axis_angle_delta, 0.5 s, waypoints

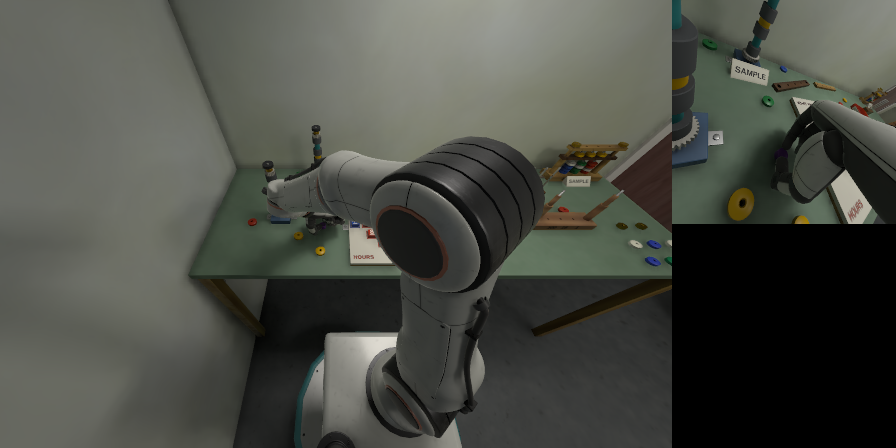R 529 200 786, 2 -2 -100, 76 -64 3, 6, tips 24 46 154, 26 84 157, 9 62 100, -14 57 89, -30 56 80. Base. Head 0 50. Camera 18 157 1410, 64 0 -77, 0 -100 0

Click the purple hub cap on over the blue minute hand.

position: 0.0 -2.0 4.5; rotation: -0.03 0.00 -1.00 3.0; gripper: 0.0; thumb: 0.1 0.6 -0.2; index: 0.1 -0.6 -0.2; middle: 0.0 0.0 -0.1; ring: -0.1 0.1 -0.1; little: 0.0 0.0 -0.2
base: 0.0 0.0 0.0
head: 0.1 0.0
